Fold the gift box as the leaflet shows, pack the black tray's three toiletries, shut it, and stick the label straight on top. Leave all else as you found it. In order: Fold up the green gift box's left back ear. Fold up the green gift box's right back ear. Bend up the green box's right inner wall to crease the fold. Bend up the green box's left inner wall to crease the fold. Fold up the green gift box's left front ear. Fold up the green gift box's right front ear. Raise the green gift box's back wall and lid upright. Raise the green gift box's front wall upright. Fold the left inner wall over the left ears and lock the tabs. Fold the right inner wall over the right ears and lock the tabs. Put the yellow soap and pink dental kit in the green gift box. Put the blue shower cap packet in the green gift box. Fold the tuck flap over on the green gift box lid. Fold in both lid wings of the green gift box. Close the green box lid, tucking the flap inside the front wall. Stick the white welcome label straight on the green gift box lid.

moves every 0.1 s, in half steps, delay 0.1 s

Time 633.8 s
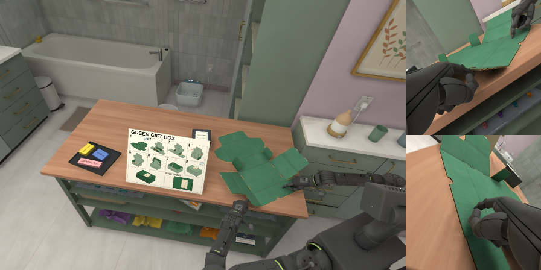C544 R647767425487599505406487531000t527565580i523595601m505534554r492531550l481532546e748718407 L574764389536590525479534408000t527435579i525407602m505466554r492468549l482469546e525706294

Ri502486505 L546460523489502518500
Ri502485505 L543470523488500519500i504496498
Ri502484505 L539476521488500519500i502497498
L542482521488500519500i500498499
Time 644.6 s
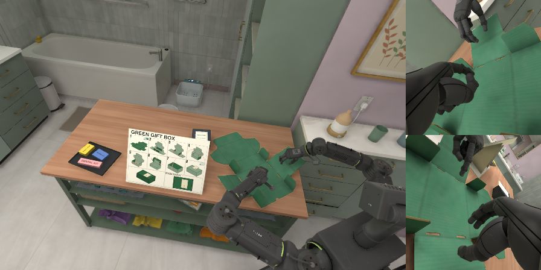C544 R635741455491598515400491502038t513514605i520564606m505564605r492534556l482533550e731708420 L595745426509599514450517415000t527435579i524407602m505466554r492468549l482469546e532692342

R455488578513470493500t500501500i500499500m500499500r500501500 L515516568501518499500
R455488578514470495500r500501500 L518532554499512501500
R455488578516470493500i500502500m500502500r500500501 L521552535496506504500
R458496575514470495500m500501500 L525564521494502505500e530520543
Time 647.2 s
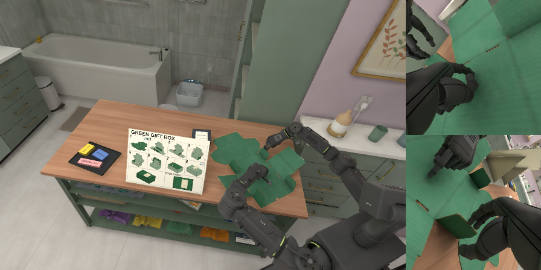C544 R620745483488596525409500459035t513515605i520563605m505563605r492534555l482533550e691710427 L604764441505600507441509420000t527435579i524407602m505466554r492468549l482469546e545701362

R458500487501486499500t500503500i500498500m500498500 L478502477499488501500
R458508487501486499500t500506500i500496500m500496500 L480508478499488501500
R476516492m500496500 L488514487
R492522500t500505500i500496500m500496500 L499518496499498501500
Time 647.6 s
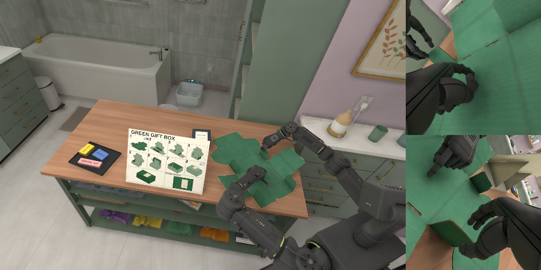C544 R614746482487596524412500453029t513519605i520560605m505561605r492534555l482533550e684709426 L600765438505600507445508417000t527435579i524407602m505466554r492468549l482469546e542700359

R500522503500498500500t500505500i500496500m500496500 L501518499497500503500e507502507
R499520501t500505500i500496500m500496500e475500493 L501522499
R499516501500498500500t500504500i500496500m500496500 L501526499496500504500i500502501
R500510503t500505500i500496500m500496500 L503526500
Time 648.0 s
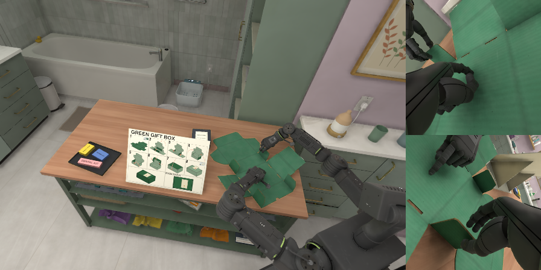C544 R613750482487596524412500452019t513524605i520556605m505556605r492534555l482533550e680710425 L600767438505600507446509416000t527435579i525405601m505466554r492468549l482469546e543700359

Rt500505500i500496500m500496500
Rt500505500i500496500m500496500
Rt500505500i500496500m500495500 Li499506502
Rt500505500i500496500m500495500
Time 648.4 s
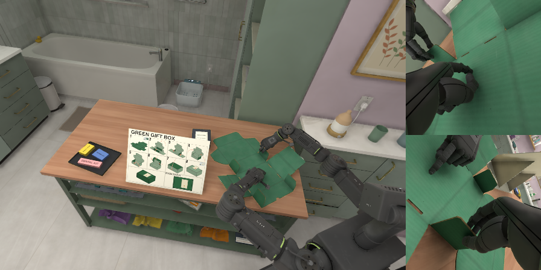C544 R612751482487596524413500451009t513529605i520551605m505551605r492534555l482533550e678710425 L600767438506599508446510417000t527435579i525400599m505466554r492468549l482469546e542701359

Rt500505500i500496500m500495500 Li499509504
Rt500506499i500495500m500495500 Li499512505
Rt500501499i500495500m500495500 Li499514506
Ri500495500m500500499 Li498515507
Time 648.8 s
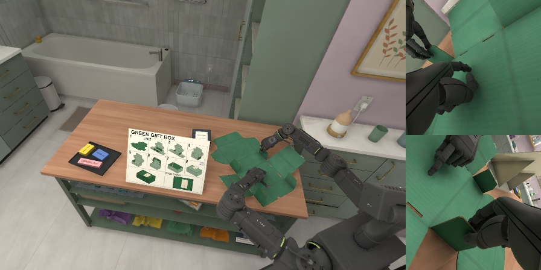C544 R613751483487596524413500451001t513533605i520546605m505547606r492534555l482533550e678710425 L600768438505600508446510416000t527435579i525398597m505466554r492468549l482469546e543701360

Rt501509497i499497499m500496498 Li498517507
Rt502524490i498493496m499492495r500500498l500501498 Li498518507
Rt504534482i497488493m499486492l501500498 Li498519507
Rt505534480i496485492m498484490r500500497 Li498520508
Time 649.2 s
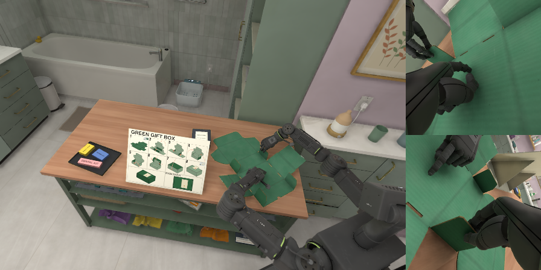C544 R613751483487596524413500451000t513535604i520545605m505546605r492534554l482533549e678710425 L601768438505600508446510416000t527435579i525399598m505466554r492468549l482469546e543701360

Rm499483490l501501498 Li498521508
R502496496506500503500t505532481r500500498l501500498 Li498522508
R506492489518500511500r500500498
R513488479529500517500t504533480r500500498l500500498 Li497524508
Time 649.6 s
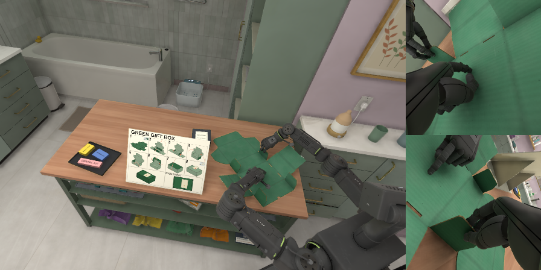C544 R613751483486595526413501452000t514535604i524544605m506545605r492534552l483533547e680710425 L601767438506600508446510416000t527435579i525400598m505466554r492468549l482469546e543701360

R518484469536500521500 Li497525508
R520484465537498522500r500500498l500500498 Li497526508
R520486462537498522500 Li497527507
R520488460536498521500 Li497528507
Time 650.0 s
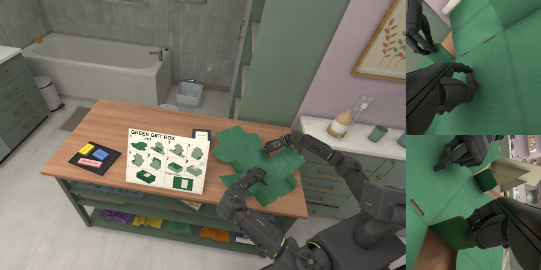C544 R615749479475585547412501452000t514535604i524544605m506545605r492534550l482533545e701715427 L601767439506599508446510417000t527435579i526402600m505466554r492468549l482469546e543701360

R520492457535498520500t505534480i492485492m498485490r500501498l500501499 Li495528507
R521496455526498516500e571506483 Li494528506
R523498451512498507500 Li494529506
R524502447496500498500 Li494529506
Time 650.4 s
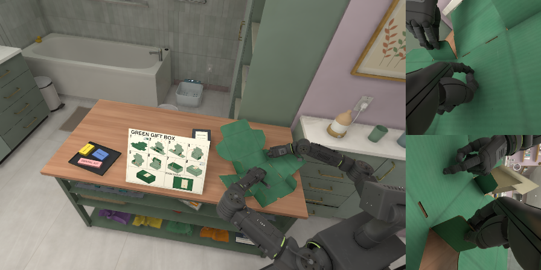C544 R619748473466571562413501452000t513535604i520545605m506545605r492534548l482534543e717718424 L601767438506599509446511417000t527435579i526405601m505466554r492468549l482469546e543701360

R524508447483500491500 Li494530506
R524516450474500486500t506533480m498485491r499501499l500501499 Li493530505
R523522454469500485500 Li493530505
R517524462472498485500 Li493531505
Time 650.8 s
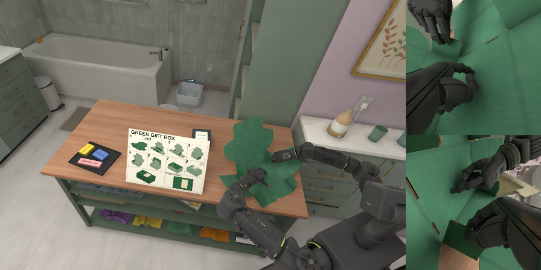C544 R623750464470578555412500452000t512535604i520545605m506544604r492535547l482535543e723717422 L601767438506599509446511417000t527435579i526406601m505466554r492468549l482469546e543701360

R511516476482500489500
hold
Li493531505
hold
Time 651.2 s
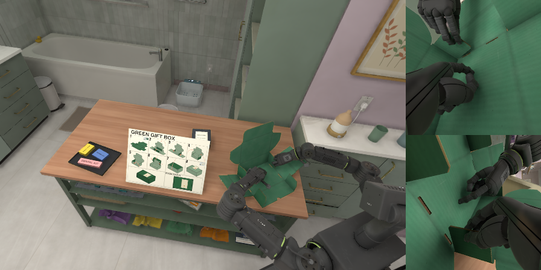C544 R626753460474584548412500452000t512535604i520545605m505544604r491535547l482535542e723717422 L601767438506599509445511417000t527435579i526406601m505466554r492468549l482469546e543701360

Ri496483491m498487493r500501500
R502502493497498497500
R509508489493498496500 Li493531504
R513516488492500494500 L492516494
R510522490493500496500 L490496493494498505500i492532504
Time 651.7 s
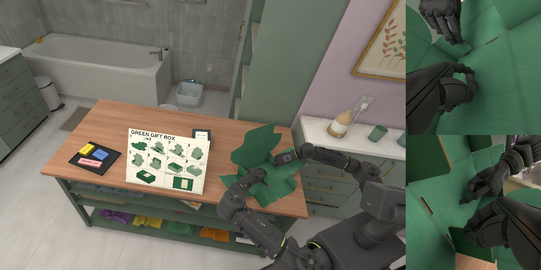C544 R626754460474585546413500451000t513535604i520545605m507544604r491536547l482535542e723717422 L601767438507599509445511417000t527435579i526406601m505466554r492468549l482469546e543701360

R506524495 L489472491498498504500
R500520497 L488442487501498501500i495526503
L489418477504502499500i498517499
L493410460504506499500i503487500
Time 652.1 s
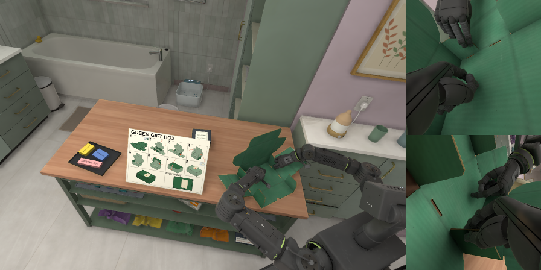C544 R627756458475586544413500451000t513535604i520545605m507544604r491536547l482535542e724718422 L600762437506599510446511417000t527435580i518434606m505466554r492468549l482469546e541698357

L492416445501512499500i503479499
L490426433500514500500i505478498
L490432430500516500500i504487497e471474440
L491442435500516500500i503492498e476478445
